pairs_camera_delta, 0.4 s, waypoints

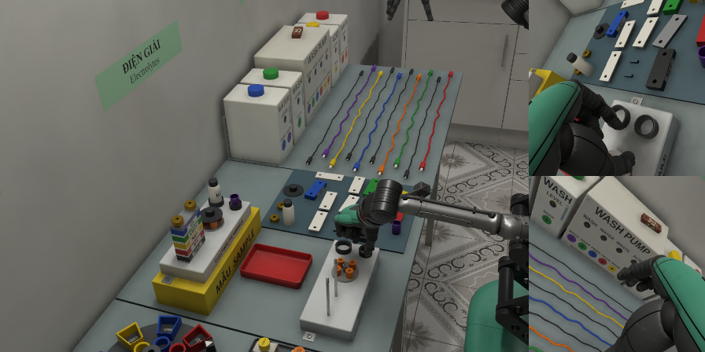R 437 -479 1703, 9 83 56, -93 -13 34, 96, tips 15 -12 123, 21 106 124, 4 106 125, -13 107 122, -28 104 102. L 214 151 1257, 9 82 56, 43 48 -76, 17, tips 15 -25 124, 15 -69 125, 7 -45 68, -10 -40 60, -22 -39 55. Base. Camera 929, -8 -83 -56

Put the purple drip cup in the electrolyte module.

R: position x=+0 y=+0 z=+0 | L: position x=+94 y=-50 z=+96 rotation rx=-1.3 ry=-8.8 rz=-5.6 grip=+1 thumb thumb_x=+0 thumb_y=+0 thumb_z=+0 index index_x=+0 index_y=-1 index_z=+0 middle middle_x=+0 middle_y=+1 middle_z=+6 ring ring_x=+0 ring_y=+0 ring_z=+4 little little_x=+1 little_y=+0 little_z=+4 | base forward=+0 left=+0 turn_left=+0.0
